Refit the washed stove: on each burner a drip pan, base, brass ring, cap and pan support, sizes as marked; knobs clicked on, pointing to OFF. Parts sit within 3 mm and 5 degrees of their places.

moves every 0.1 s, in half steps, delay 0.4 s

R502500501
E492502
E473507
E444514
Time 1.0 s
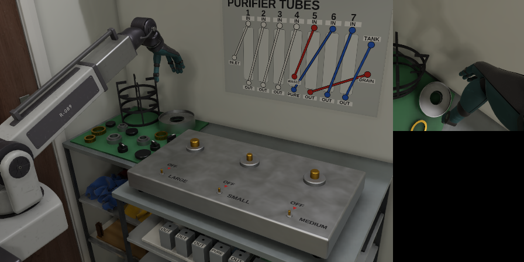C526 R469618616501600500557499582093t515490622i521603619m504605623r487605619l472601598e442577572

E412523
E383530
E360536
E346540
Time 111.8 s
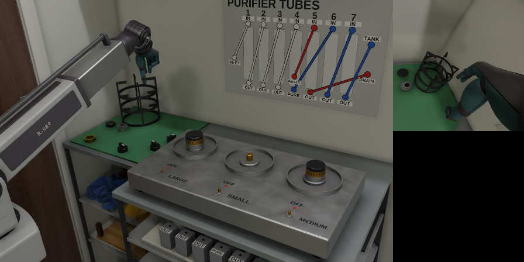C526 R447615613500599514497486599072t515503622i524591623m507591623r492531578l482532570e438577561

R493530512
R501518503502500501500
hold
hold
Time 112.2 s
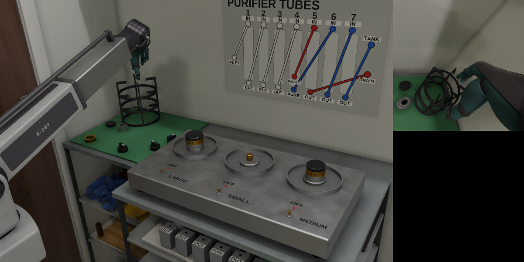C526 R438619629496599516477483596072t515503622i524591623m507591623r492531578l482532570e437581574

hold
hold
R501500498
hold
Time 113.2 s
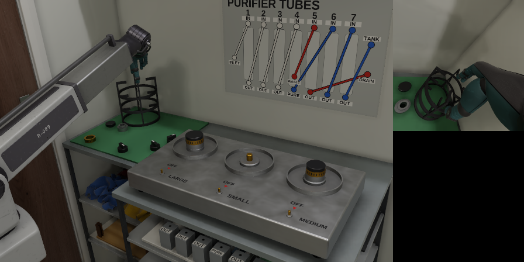C526 R437622629496598517476483596072t515503622i524591623m507591623r492531578l482532570e437583574

Rt500492500i495509498m498466489
Rt500489500i494511497m499454475
Rt500490500i494509497m501460469
Rt500493499m501478476
hold
Rm500497494
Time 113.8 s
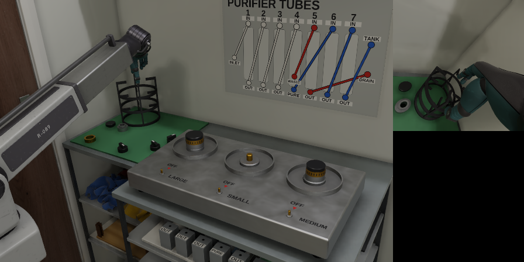C526 R437622629496598517476483596069t515499623i520597621m505568618r492531578l482532570e437583574

hold
R503506499t500504500i500497501
R505516498t500508500i500494502
R505526498t500510500i499491502
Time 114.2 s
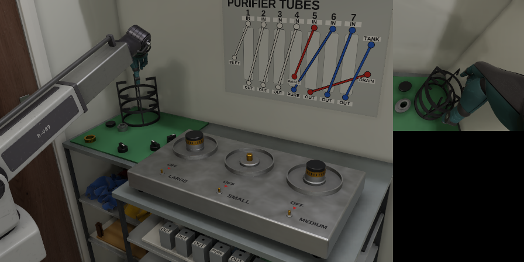C526 R437622629496598517476483596065t515490622i516603619m506537589r492531578l482532570e437583574

R504534500t500511500i499490502
R504534500t500511500i500491502
R503528499t500511500i500495501
R503514499t500509500i500495501
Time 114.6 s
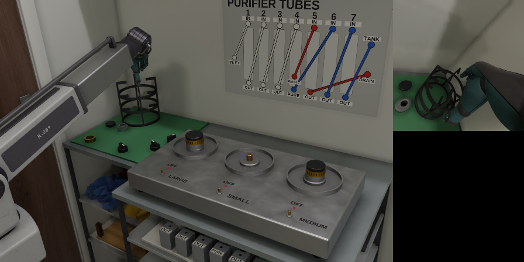C526 R438625629496598517476483596055t515497622i516598620m506536587r492531578l482532570e438586574

R503504499t500504500i500493501
R503502499t500499500
Rt500498500
Rt500499500
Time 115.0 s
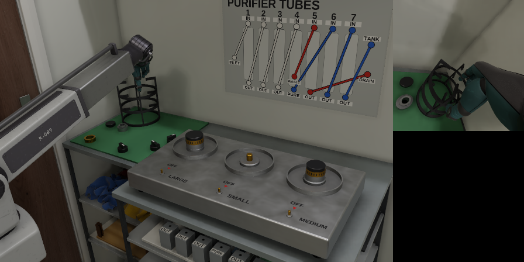C526 R438631629496598517476483596037t515510622i515589622m506536587r492531578l482532570e438591574

Rt500502500
Rt500501500i500497500
Rt500508499i500490500m501499497r500500497l501500499
Rt500502500i499500500m501500500r500500499l500500501
hold
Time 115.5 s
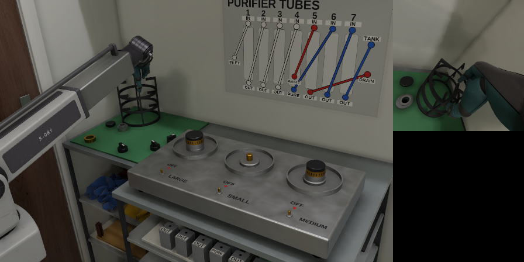C526 R438631629496598517476483596033t515511622i515582623m506536587r492531578l482532570e438591574

Ri500505500r500500501
Ri500501500
Rt500503500i500496500
R502504501t500507500i500492500
Rt500510500i500491500
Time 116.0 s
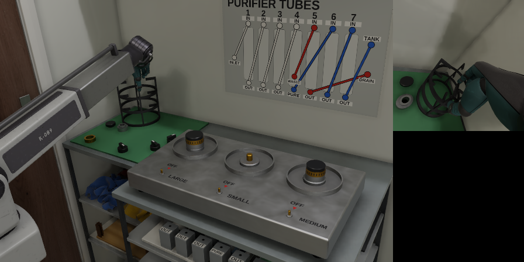C526 R438631629496598517476483596031t515513622i515582623m507536587r492531578l482532570e438591574

Rt500509500i500491500m499500500
Ri500505500
Rt501509497i502481497m500500498r500500498l501500499
Rt503525491i505463490m500498496r500499496l501499497
Rt504536483i508450481m500498496l502499496
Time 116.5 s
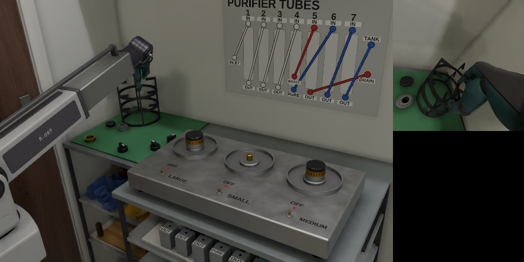C526 R438632629496598517476483596021t515520622i515576623m507536587r492531579l482532571e438592574

Rt505540483i508457483m500498496r500499496l502499496
Rt505543480i508456482m500498496r500499496l502500496
R501498498t505543481m500498496r500499496l501499496
R501494498m500499496r500499496l501499496
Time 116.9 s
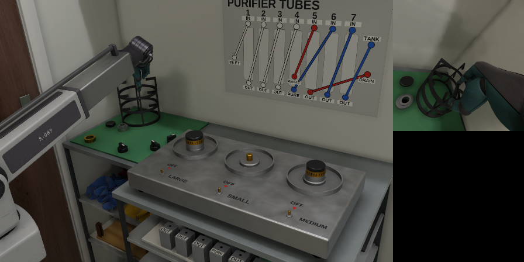C526 R438632629496599517476483596019t515519622i514571623m506535584r492531576l482531569e438592574

R504488497m500499496r500499496l501499496
R509478491502502501500m501499496r500499496
R514466483502504501500t505541482m501499496r500499496l500500498
R527458467502510501500t505540482i507456482m500499496r500499496
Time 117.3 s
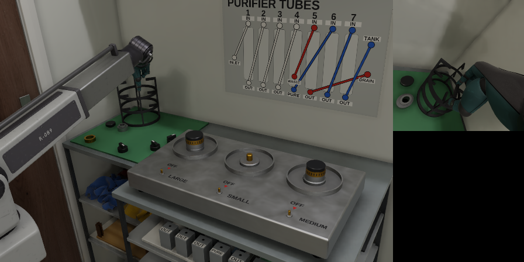C526 R438632629496599516476483596017t515520622i515572623m506533579r492529572l484530563e438591574

R540458451502514501500
R550464436502520501500i507457483m500500497r500500496l500501499
R561472426503524499500
R567482418503524499500
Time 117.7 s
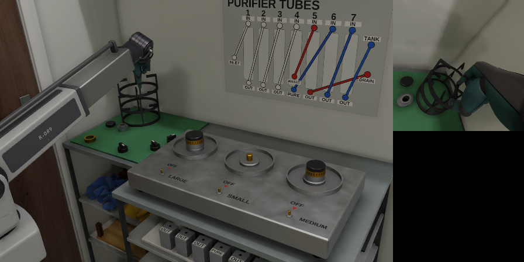C526 R441626625497599516480483597017t515520622i515572623m507532574r492528568l484530559e439586570

R569488415500526500500m500501498r500501498l501501499
R570494413500528500500
R569496415500526500500t505539483r499501498
R571498416500526500500
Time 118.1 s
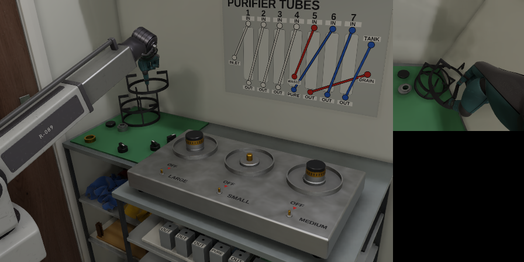C526 R455620608500598518498482598017t515520622i515572623m507532571r492528565l483531557e444582555

R571500416500526500500
R569500415500528500500
R569500415501528498500t506540483l500500501
R569502415501526498500
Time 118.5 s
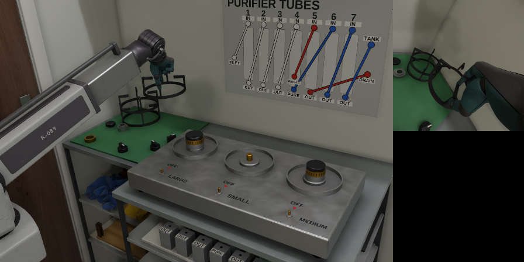C526 R468619591502598517516483597017t515520622i515571623m507533570r492529564l483531556e450582538

R571502416500526500500
R571502416500526500500
R569502415501528498500
R569502415501528498500
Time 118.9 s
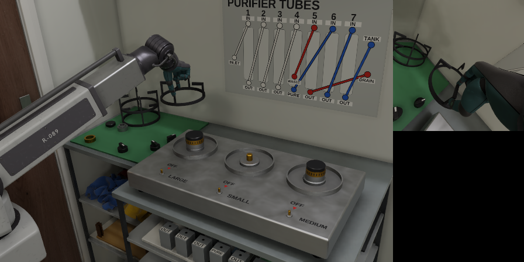C526 R483620573506598517535482592017t516520622i515571623m507533570r492529564l483531556e456583522

R568502416500526500500
R570502417498526499500
R570502417499528497500
R570502417501528498500
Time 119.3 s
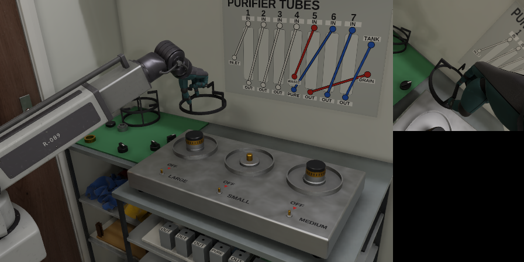C526 R500621551509598515555482582017t516520622i515571623m507533570r492529564l483531556e462584508

R568502416501526498500
R571502416499526497500
R570502417498528499500t503540482
R570502417498528499500
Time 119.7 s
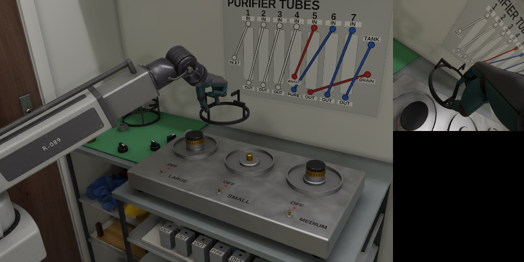C526 R514622535511598513568483571017t516520622i515571623m507533570r492529564l483531556e470584496

R570504417501526498500
R570506417501526498500
R570508417499528497500
R568510416498528499500
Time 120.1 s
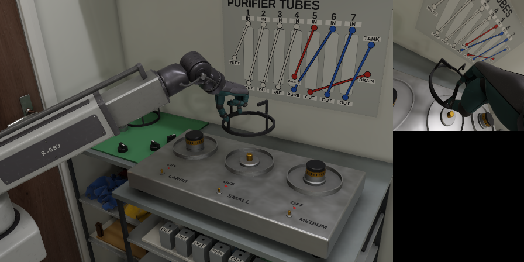C526 R529622517513599510581483556017t516520622i515571623m507533570r492529564l483531556e479585485

R567512418498526499500
R566518424499526497500
R561526429499524497500
R550532441499520497500
